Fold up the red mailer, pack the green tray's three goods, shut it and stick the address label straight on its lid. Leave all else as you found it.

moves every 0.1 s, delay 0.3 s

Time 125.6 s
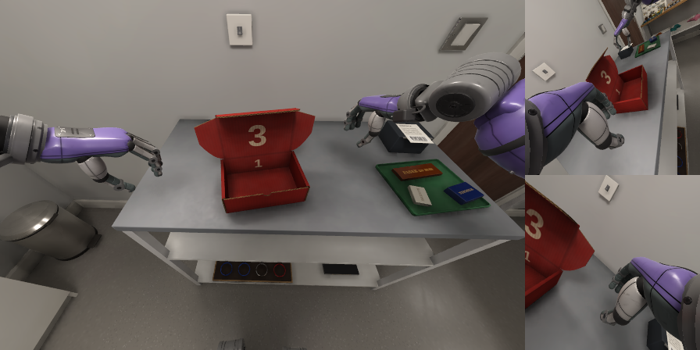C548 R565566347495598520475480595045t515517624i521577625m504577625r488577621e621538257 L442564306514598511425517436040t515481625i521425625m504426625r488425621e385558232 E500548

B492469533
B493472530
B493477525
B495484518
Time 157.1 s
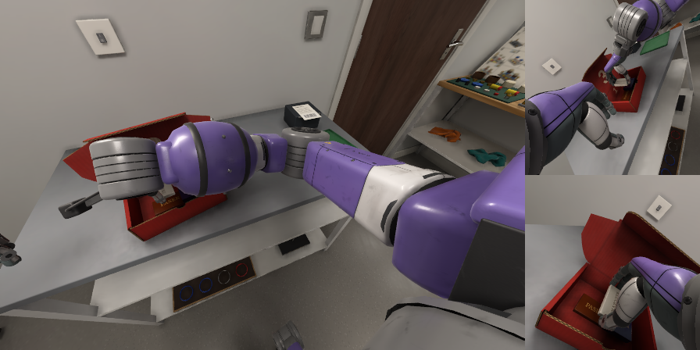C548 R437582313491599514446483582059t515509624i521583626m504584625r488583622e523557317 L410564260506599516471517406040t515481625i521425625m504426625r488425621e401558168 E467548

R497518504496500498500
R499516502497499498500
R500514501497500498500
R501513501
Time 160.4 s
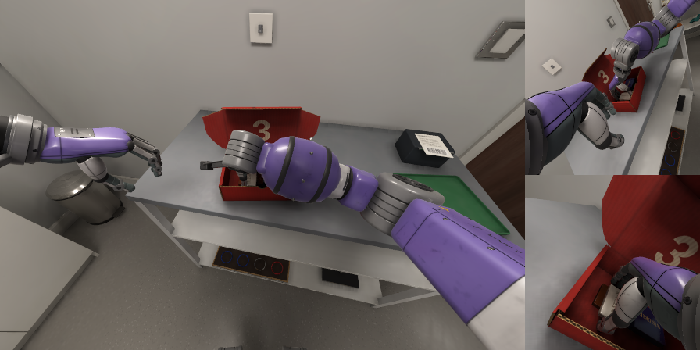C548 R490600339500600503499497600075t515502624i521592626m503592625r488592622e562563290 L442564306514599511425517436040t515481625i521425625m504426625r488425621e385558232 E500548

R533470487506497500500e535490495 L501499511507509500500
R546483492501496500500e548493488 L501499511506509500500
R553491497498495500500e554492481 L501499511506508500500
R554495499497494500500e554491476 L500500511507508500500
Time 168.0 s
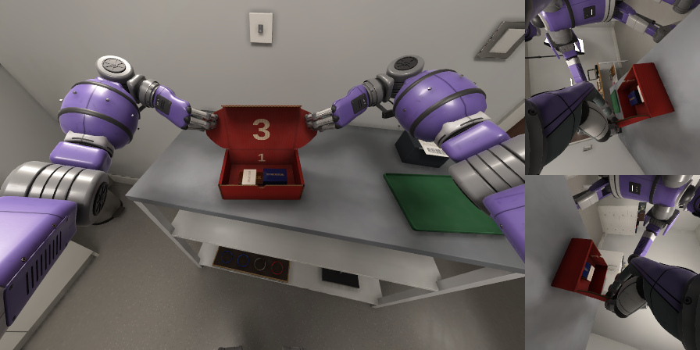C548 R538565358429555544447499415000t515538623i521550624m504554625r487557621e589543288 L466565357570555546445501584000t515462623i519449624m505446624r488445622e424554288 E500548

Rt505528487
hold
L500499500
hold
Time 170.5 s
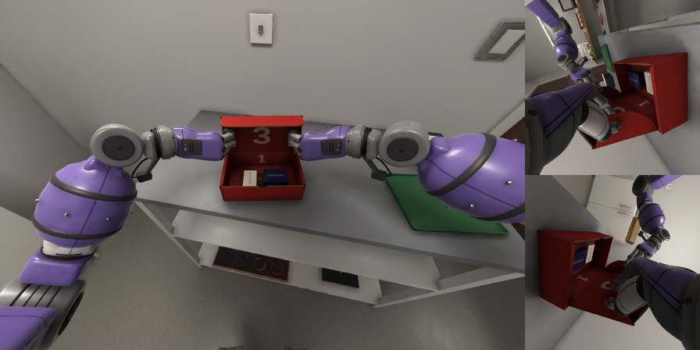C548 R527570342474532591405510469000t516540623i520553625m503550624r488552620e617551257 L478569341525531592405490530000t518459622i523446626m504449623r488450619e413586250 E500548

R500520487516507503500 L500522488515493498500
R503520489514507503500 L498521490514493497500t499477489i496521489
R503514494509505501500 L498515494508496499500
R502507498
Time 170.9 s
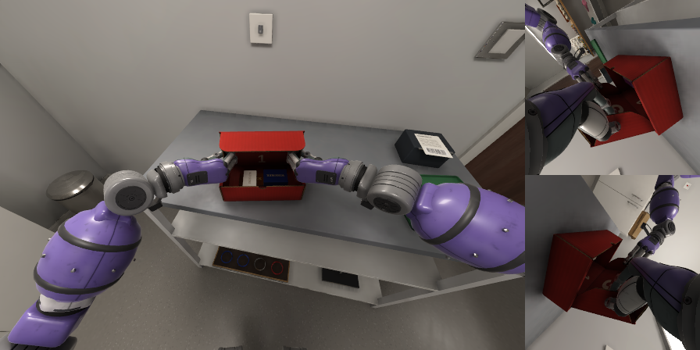C548 R527576335481508598403513480000t517540623i522552625m504550624r488552620e615566245 L477576335516508598402487517000t518459622i523446626m504448623r488449620e416593231 E500548

L500504500500500500500
hold
hold
L500503501499500501500t499482492i497515493m500502499r500501499
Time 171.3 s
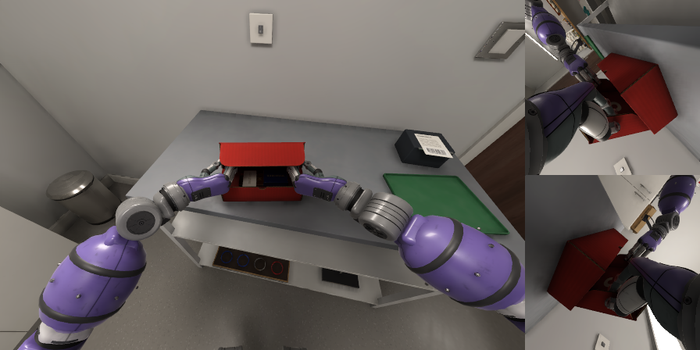C548 R528579333484500599402513485000t516539623i522552625m503550624r488552620e612573238 L476579333513500599402487513000t517459622i523447625m504448623r488449620e417594225 E500548

Lt500494498i499505498m500501500r500501500
Lt500501500i501500500m500499500r500499500
Lt501501500i501499500m500499500r500498500
Rt500524489m501495498 Lt501501500i501498500m500498500r500497500
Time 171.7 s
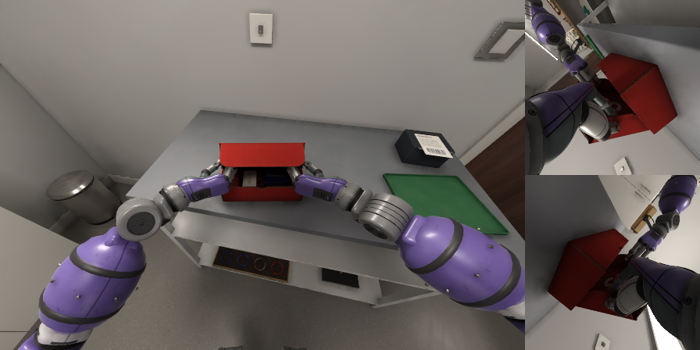C548 R528579334485500599402513485000t516539623i522552625m503550624r488552620e612573238 L476579333513500599402487513000t516460622i521446625m504447624r488449620e417594225 E500548

Lt501501500i500497500m500497500r500497500
Lt500504500i500493500m500494500r500493501
L500500500t499506500m500494501r500493501
Lt499507501i499495500m500495501r500494501
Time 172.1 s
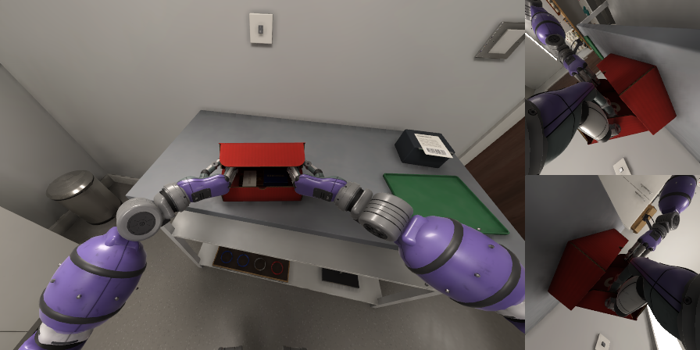C548 R528579333485500599402513485000t516539623i522552625m504551624r488552620e612573238 L476579333513500599402487513002t517463623i523445625m504446624r488446620e417594225 E500548

Lt499504501m500497501
L500500498t499501501i499498500m500497501r500497501
L499503487e500501486
Ri497478488 L497505476e497499474
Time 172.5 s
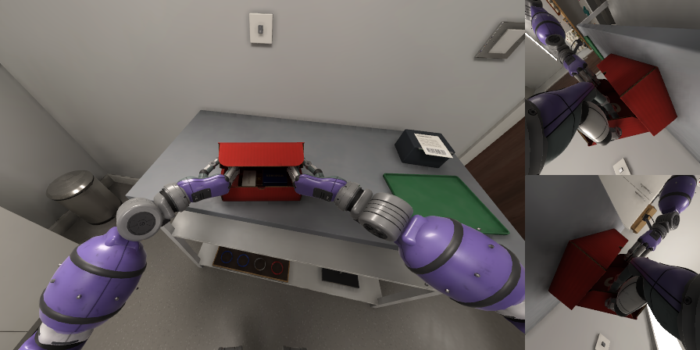C548 R528579334485500599402513485000t515539623i522552625m504551624r488552620e612573238 L476579333513501599402487513016t516470624i522438625m504439625r488439621e417594225 E500548

L494505470498500499500
L491504473496499498500
L483501483491499496500
L477498493486499493500
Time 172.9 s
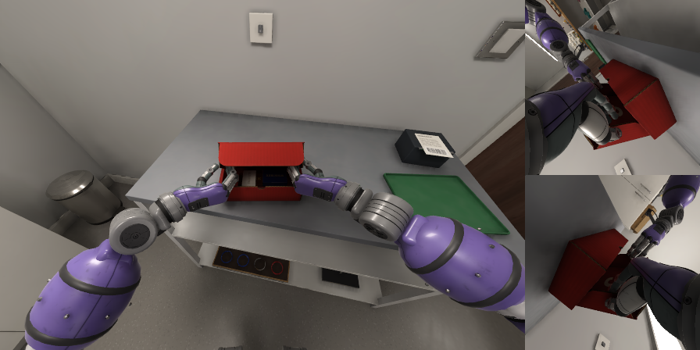C548 R528579333485500599402513485000t515539623i522551625m504551624r488552620e612573238 L475581324513501599402487513018t515470624i521437625m504437625r488437622e415593216 E500548

R500504500501501500500 L474496498483499492500e484489501
R500506499502501500500 L475496500483499493500t500503500i500498500m500497500r500497500e485489504
R500506499502500499500 L479492504484499493500t500508500i500492500m500492500r500492500e485490512
R501506499502500499500 L482488510484499492500t500513500i500487500m500487500r500487500e485490521
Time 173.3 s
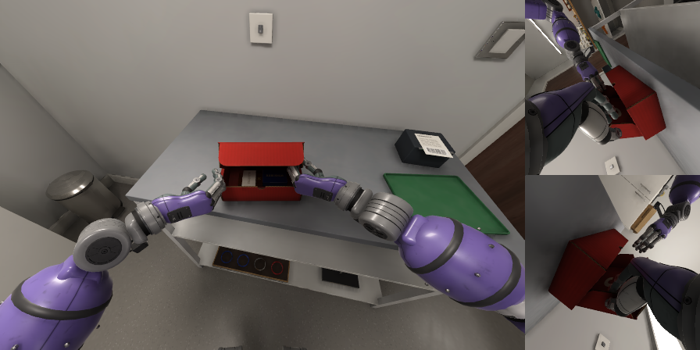C548 R528579333485499599402513485000t515539623i522551625m504551624r488552620e612574237 L466581319512519597401499513018t515470624i521437625m504437625r488436622e409589212 E500548

R501507498503500499500 L487485515483499492500t500517500i500483500m500484500r500485500e486491529
R501507498503501499500 L489482518483499493500t500518500i500482500m500482500r500483500e488489536
L491482520484499493500t500518500i500482500m500482500r500484500e489487537
L492482520484499493500t500514500i500487500m500486500r500485500e490486536
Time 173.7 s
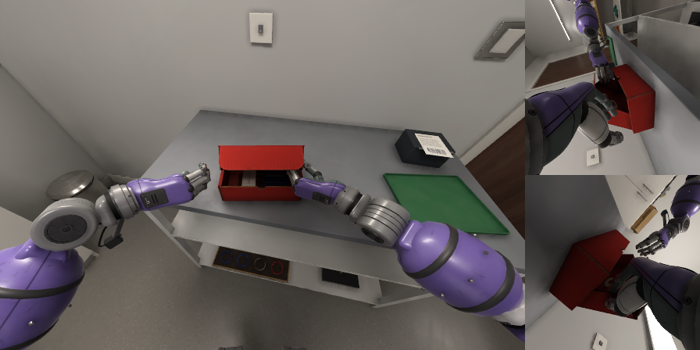C548 R528581333485494599402514486000t515539623i522551625m504551624r488552620e611576236 L459577322514540590401513510042t515482624i521424626m504424625r488424622e403584220 E500548

L495484519484499492500
L498486518483499492500
Rt501523489i497477487m500496498 L502490515484499493500
L506493514484499493500
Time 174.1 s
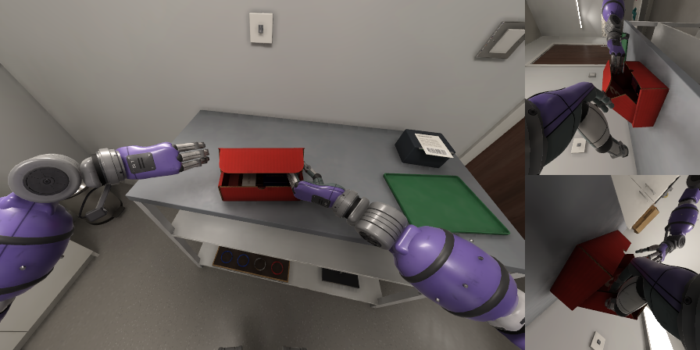C548 R528581332485493599402515487000t515539623i522552625m504551624r488552620e610577235 L456570330519559578403525504080t515501625i521406626m504405625r488405622e399579235 E500548

L512497513484499492500
L516501511484499492500
L520504510484499493500
L522506510484499493500
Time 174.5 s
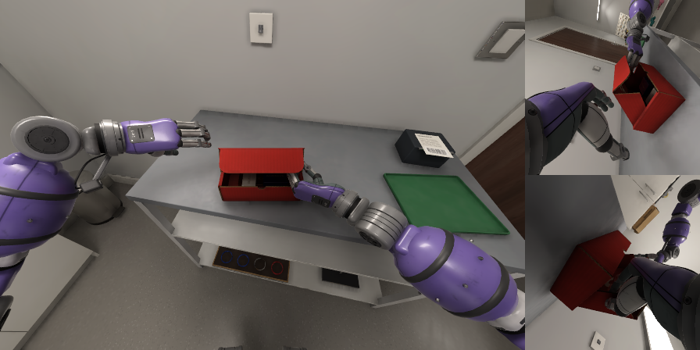C548 R528581332485493599402515487000t515539623i521551625m504551624r488552620e610577235 L458568336525574562407536495082t515502625i521405626m504405625r488404622e400575248 E500548

L523508509484499492500
L524509509484499492500
L522511507486499494500
L519514505489499495500
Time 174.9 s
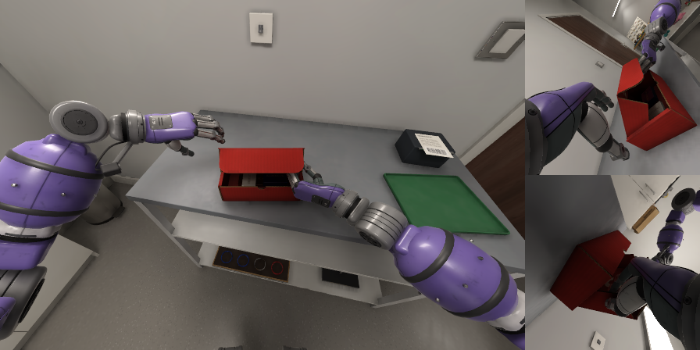C548 R528581332486493599402515487000t515539623i521551625m503551624r488552620e610577235 L466570339532583546411543486082t515502625i521405626m504405625r488404622e404574256 E500548

L515519501494500497500
Rt501523490i497476486 L511521499
L506514498
Li500501500
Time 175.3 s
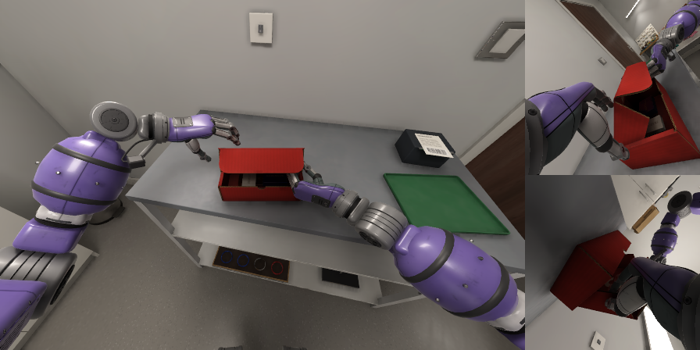C548 R528581332485493599402515487000t515539623i521551625m503551624r488552620e610577235 L475575341540587530415547476082t515502625i521405626m504405625r488404622e410576262 E500548

hold
hold
Li502504501
Rt500518493i498481490m501497499
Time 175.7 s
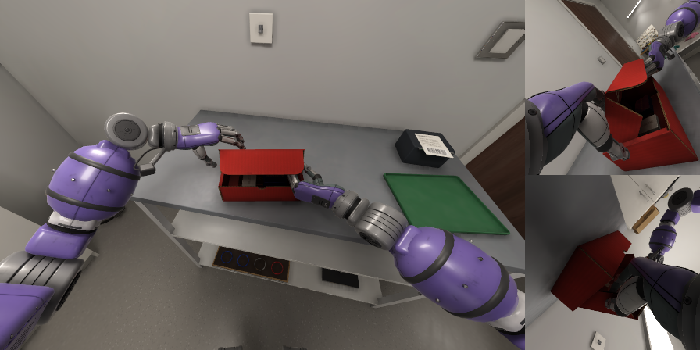C548 R528582332486493599402515487000t515539623i521551625m504551624r488552620e610577234 L478580341541587529416548476083t515502625i520402625m504405625r488404622e412578261 E500548

Rt500506498i499493497m500499500 Li502505501
Rt500499500i500501500m500501500r500501500 Li502505501
Rt500499500i501501500r500502500 Li503506501
Rt500498500i500501500m500502500r500503500
Rt500498500i500502500m500502500r500503500 Li502506501
Rt500494500i500507500m500508500r500506501
Ri500509499m500508500r500506501
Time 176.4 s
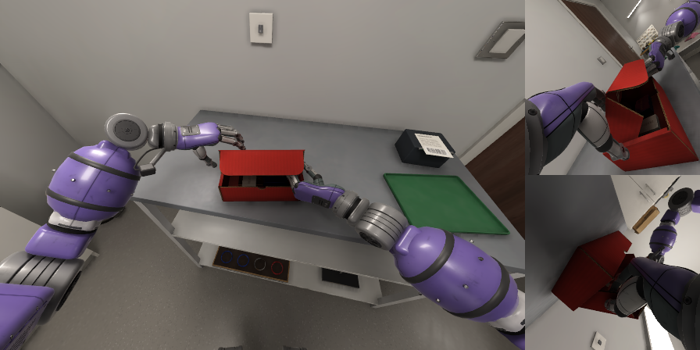C548 R529582332486493599402515487001t515537623i522554625m504553625r488554620e610577234 L478580341541587530416548476083t515502625i521403625m504405625r488404622e412578261 E500548

Rt500497501i500506500m500507501r500506501 Li501506501
Rt500499501
R500501498t500499501i500501501m500503501r500503501
R500504487
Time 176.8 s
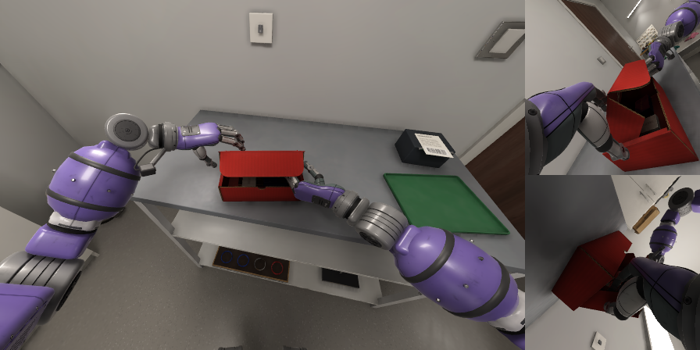C548 R529582332486494599402515487015t515532623i521562625m504561625r488560621e610577234 L478580341540587529415548476082t515502625i521404625m504405625r488404622e412578261 E500548

R502507475
R506507470498501502500
R510505474496501504500
R517502484492501508500 L499504498
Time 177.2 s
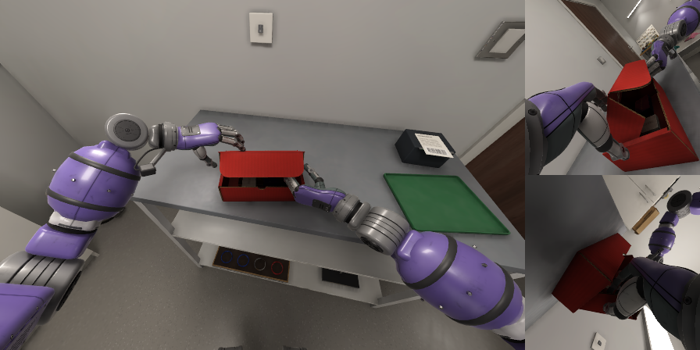C548 R529584327486494599402515487017t515531624i521563626m504563626r488563621e610577229 L478580341541587529416548476082t515502625i522405625m504405625r488404622e412578261 E500548

R523499493488500511500 L499506497500501501500
R525497497487500513500 L499506497i500505501
R524495499487500513500t500498500i500502500m500502500r500502500 L499506497500501501500
R516490498486500512500t500492500i500508500m500507500r500508500
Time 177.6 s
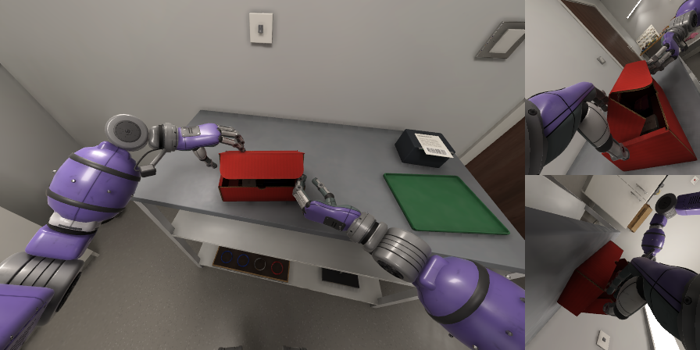C548 R536585319487504599401503486018t515531624i521563626m504564626r488563621e615571221 L478581340541587529415548476082t515502625i522405625m504405625r488404622e412579260 E500548

R508484497486500512500t500487500i500513500m500512500r500511500 L499503499
R500478497486500513500t500486500i500514500m500513500r500512500
R495475497487500513500r500510500
R492474497487500512500
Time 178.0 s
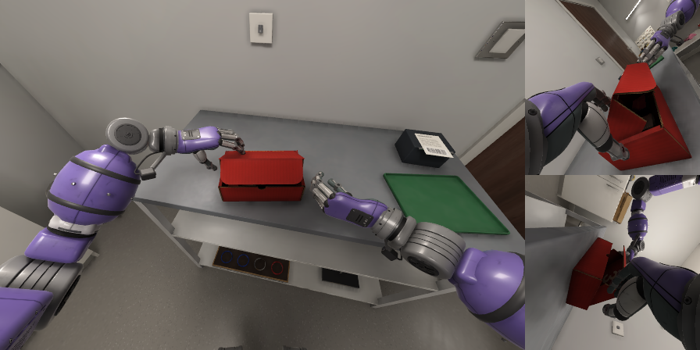C548 R543582318484519597402484487026t515526624i521568626m504568626r488568622e621561221 L478582339541587529415548477082t515502625i521405625m504405625r488404622e412579260 E500548

R491476496487500512500
R490478496487500513500
R489482496486500513500
R487486496487500512500
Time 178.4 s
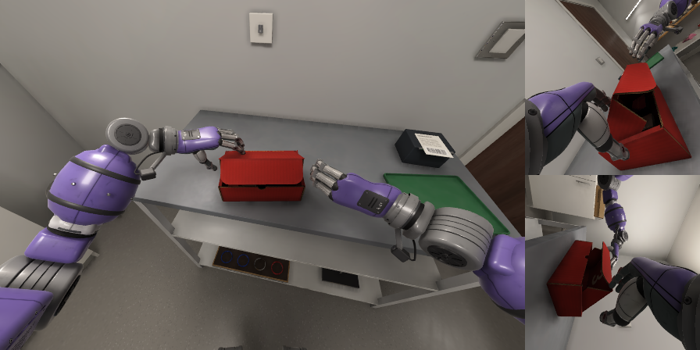C548 R540571316479537590408462494049t515515624i521579626m503579626r488580622e624555222 L478582339541587529415548477082t515502625i521405625m504405625r488404622e412579260 E500548

R485490496487500512500
R482495496487500513500
R480500496486500513500
R479504496487500512500e477536503
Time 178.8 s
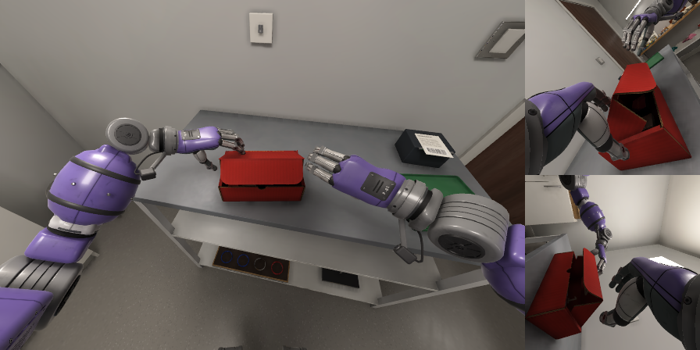C548 R534566314471550582416445503050t515514624i521579626m503579626r488580622e622560224 L478582339541587529415548477082t515502625i521405625m504405625r488404622e412579260 E500548

R477506495487500512500e474536503
R477507495487499513500e473533502
R477507495486499513500e472531502
R476507495486500513500e471528501
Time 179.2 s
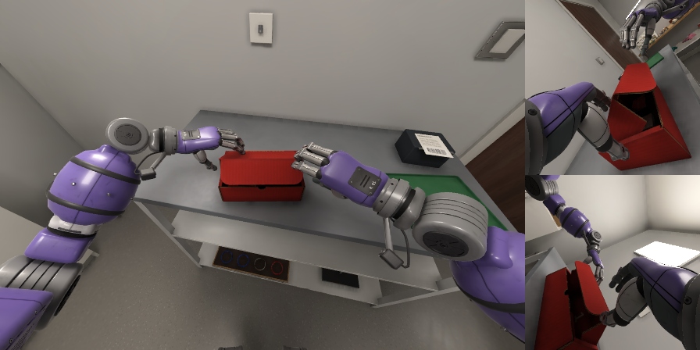C548 R525567312461559570428433516050t515514624i521579626m503579626r488580622e612575225 L478582339541587529415548477082t515502625i521405625m504405625r488404622e412579260 E500548

R476508496486500512500e470526500 Li500505501
R475512498488500510500e470524499
R475517500492500508500e472520498
R476522503496500505500e475516497
